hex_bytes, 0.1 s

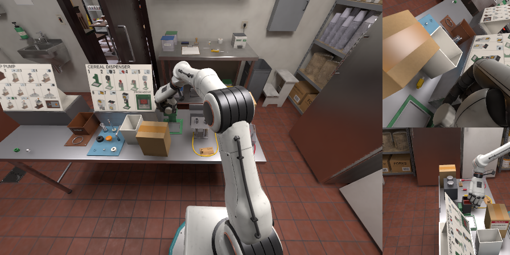R -145 576 686, 9 97 22, -100 9 2, 22, tips 22 37 176, 22 96 178, 9 64 90, -15 60 79, -31 59 72. Base. Camera 778, 0 73 68, 100 0 0

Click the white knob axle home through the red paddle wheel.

7F4800802800800800F127F374D8267E68B3826800800800800800800800800800800800800
